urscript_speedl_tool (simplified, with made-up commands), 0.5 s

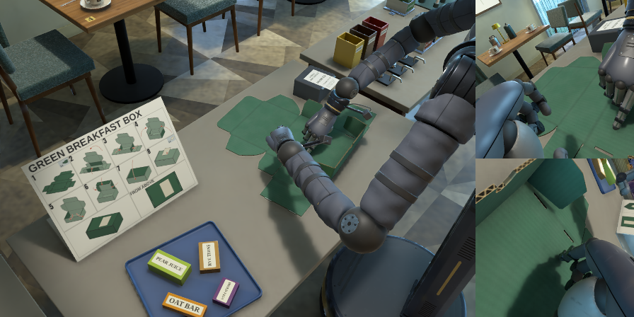R 259 1060 1080, -22 96 16, -58 0 -82, 74, tips 15 -13 123, 15 108 123, 6 44 75, -9 40 66, -21 39 60. L 153 964 963, 15 92 35, 30 29 -91, 28, tips 16 -18 107, 16 -77 108, 6 -44 75, -10 -40 66, -22 -39 60. Base. Camera 1071, 0 72 69, 100 0 0

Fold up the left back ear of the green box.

right: speedl(in_tool([0.000, 0.000, 0.000, 0.00, 0.00, 0.00]), a=5)
right: rq_move(98)
right: set_thumb([0.000, 0.000, 0.000])
right: set_index([0.000, 0.000, 0.000])
right: set_middle([0.000, 0.000, 0.000])
right: set_ring([0.000, 0.000, 0.000])
right: set_little([0.000, 0.000, 0.000])
left: speedl(in_tool([-0.033, -0.010, 0.012, -0.23, -0.06, 0.67]), a=5)
left: rq_move(186)
left: set_thumb([0.000, -0.001, 0.000])
left: set_index([0.000, 0.001, 0.000])
left: set_middle([0.000, 0.000, -0.002])
left: set_ring([0.000, 0.000, 0.002])
left: set_little([0.002, 0.000, 0.000])
set_base([0.000, 0.000, 0.000])
